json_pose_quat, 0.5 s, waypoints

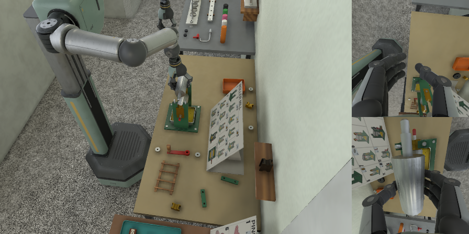R 542 -60 277, 17 0 -99, -99 1 -17, 47, tips 0 -32 144, 23 32 146, 0 32 146, -23 32 146. L 392 367 323, 0 -1 -100, 100 0 0, 20, tips 0 20 145, 23 -18 147, 0 -18 147, -23 -18 147. Base. Camera 710 -1050 1277, -13 61 -78, 99 15 -5
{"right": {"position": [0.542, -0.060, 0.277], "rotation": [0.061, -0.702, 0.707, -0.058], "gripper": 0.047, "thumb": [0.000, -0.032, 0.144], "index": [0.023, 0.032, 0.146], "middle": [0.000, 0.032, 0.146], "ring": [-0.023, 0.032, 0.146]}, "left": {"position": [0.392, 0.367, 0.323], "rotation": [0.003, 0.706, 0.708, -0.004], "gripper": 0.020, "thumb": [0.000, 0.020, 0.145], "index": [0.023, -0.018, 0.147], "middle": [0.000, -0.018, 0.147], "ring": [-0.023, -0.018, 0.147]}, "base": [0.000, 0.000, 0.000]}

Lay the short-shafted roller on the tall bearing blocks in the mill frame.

{"right": {"position": [0.543, -0.062, 0.234], "rotation": [0.061, -0.705, 0.704, -0.064], "gripper": 0.032, "thumb": [0.000, -0.004, 0.134], "index": [0.023, 0.014, 0.142], "middle": [0.000, 0.014, 0.142], "ring": [-0.023, 0.014, 0.142]}, "left": {"position": [0.391, 0.367, 0.323], "ring": [-0.023, -0.017, 0.147]}}
